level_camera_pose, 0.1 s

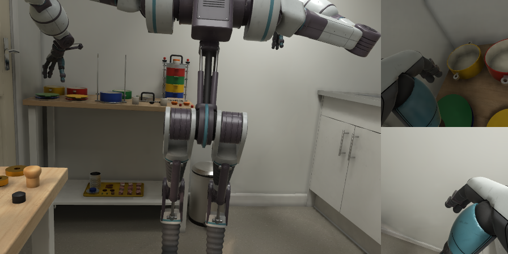R 493 -136 1834, 0 100 0, 0 0 100, 119, tips 21 -14 152, 30 130 154, 6 130 155. L -739 130 1731, -5 100 4, 77 6 -63, 119, tips 21 22 147, 30 -138 149, 6 -138 150. Base. Camera 1023, 1 20 98, 100 -7 0
R623466708500600500500500600119t500500500i500500500m500500500 L315532683495600504577506437119t500500500i500500500m500500500 B500500500

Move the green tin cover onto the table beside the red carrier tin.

L306540682494600504578507437119
